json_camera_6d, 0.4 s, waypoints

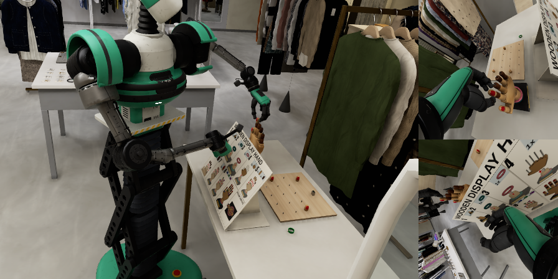R 50 -5 1451, -17 -42 89, 48 76 45, 28, tips 15 25 124, 21 69 125, 4 68 125, -12 69 122, -28 71 109. L 239 -106 1649, -7 89 46, -75 -35 57, 21, tips 15 -29 124, 23 -65 125, 6 -65 125, -10 -40 66, -22 -39 60. Base. Camera 937, 10 -87 -48
{"right": {"position": [0.050, -0.005, 1.451], "rotation": [0.863, -0.500, -0.072, 0.475, 0.757, 0.449], "gripper": 0.028, "thumb": [0.015, 0.025, 0.124], "index": [0.021, 0.069, 0.125], "middle": [0.004, 0.068, 0.125], "ring": [-0.012, 0.069, 0.122], "little": [-0.028, 0.071, 0.109]}, "left": {"position": [0.239, -0.106, 1.649], "rotation": [-0.663, 0.302, -0.685, -0.745, -0.350, 0.567], "gripper": 0.021, "thumb": [0.015, -0.029, 0.124], "index": [0.023, -0.065, 0.125], "middle": [0.006, -0.065, 0.125], "ring": [-0.010, -0.040, 0.066], "little": [-0.022, -0.039, 0.060]}, "base": [0.000, 0.000, 0.000]}

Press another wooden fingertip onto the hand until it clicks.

{"right": {"position": [0.050, -0.005, 1.451], "rotation": [0.863, -0.500, -0.072, 0.475, 0.756, 0.449], "gripper": 0.028, "thumb": [0.015, 0.025, 0.124], "index": [0.021, 0.069, 0.125], "middle": [0.004, 0.068, 0.125], "ring": [-0.012, 0.069, 0.122], "little": [-0.028, 0.071, 0.109]}, "left": {"position": [0.239, -0.105, 1.649], "rotation": [-0.663, 0.303, -0.684, -0.745, -0.351, 0.567], "gripper": 0.012, "thumb": [0.015, -0.034, 0.124], "index": [0.023, -0.060, 0.125], "middle": [0.006, -0.060, 0.125], "ring": [-0.010, -0.040, 0.066], "little": [-0.022, -0.039, 0.060]}, "base": [0.000, 0.000, 0.000]}
